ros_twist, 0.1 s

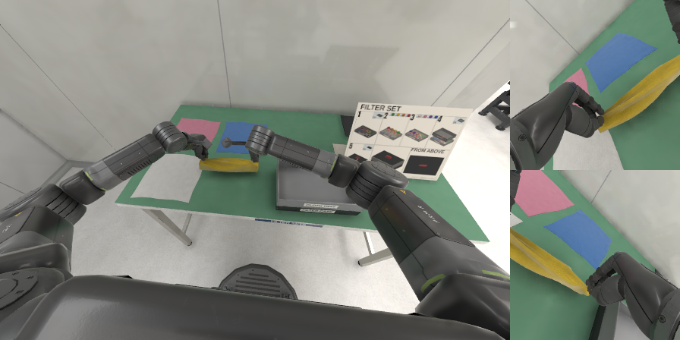R 534 59 105, 1 0 -100, 99 10 1, 0, tips 16 38 123, 25 46 124, 5 37 120, -10 43 56, -22 42 51. L 528 273 104, 2 0 -100, -100 7 -2, 0, tips 18 -33 123, 25 -47 124, 5 -40 122, -10 -43 56, -22 -42 51. Base. Head 6 52. Camera 69 10 631, 61 6 -79, 10 -99 0

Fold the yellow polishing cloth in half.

right_twist: {linear: {x: -0.067, y: -0.002, z: -0.049}, angular: {x: 0.00, y: 0.00, z: 0.00}}
right_gripper: {position: 0.000}
right_thumb: {thumb_x: 0.000, thumb_y: 0.000, thumb_z: 0.000}
right_index: {index_x: 0.000, index_y: 0.000, index_z: 0.000}
right_middle: {middle_x: 0.000, middle_y: 0.000, middle_z: 0.000}
right_ring: {ring_x: 0.000, ring_y: 0.000, ring_z: 0.000}
right_little: {little_x: 0.000, little_y: 0.000, little_z: 0.000}
left_twist: {linear: {x: -0.059, y: -0.001, z: -0.046}, angular: {x: 0.00, y: 0.00, z: 0.00}}
left_gripper: {position: 0.000}
left_thumb: {thumb_x: 0.000, thumb_y: 0.000, thumb_z: 0.000}
left_index: {index_x: 0.000, index_y: 0.000, index_z: 0.000}
left_middle: {middle_x: 0.000, middle_y: 0.000, middle_z: 0.000}
left_ring: {ring_x: 0.000, ring_y: 0.000, ring_z: 0.000}
left_little: {little_x: 0.000, little_y: 0.000, little_z: 0.000}
cmd_vel: {linear: {x: 0.000, y: 0.000}, angular: {z: 0.00}}
head: {pan: 0.00, tilt: 0.00}
